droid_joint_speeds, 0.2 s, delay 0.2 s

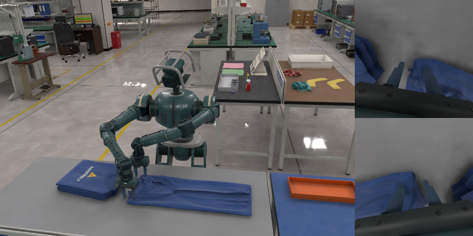R joints 83 28 -98 69 89 -78 -138, 560 -175 827, -1 1 -100, -1 -100 -1, 43. L joints 92 -19 -111 73 98 -70 91, 352 -173 828, 1 1 -100, 0 100 1, 45. Torso joints 361. Base. Camera 1802 371 1875, -89 -19 -41, -19 98 -4

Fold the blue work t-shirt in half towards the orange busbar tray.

[-0.03, -0.01, 0.00, -0.02, -0.02, 0.02, -0.01, 0.61, -0.03, -0.01, -0.02, -0.02, -0.02, 0.02, 0.00, 0.59, 0.000, 0.000, 0.000, 0.00]
